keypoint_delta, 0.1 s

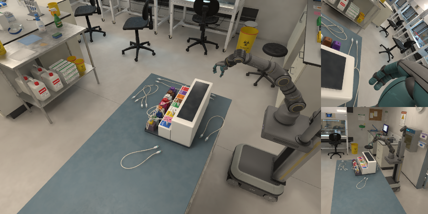R 379 786 1055, 0 100 0, -50 0 86, 40, tips 13 13 104, 20 65 105, 5 66 105. Base. Camera 1977, -1 72 69, 100 1 0

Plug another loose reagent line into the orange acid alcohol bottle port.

R499500499503501497498501505t500500500i500500500 B508548499
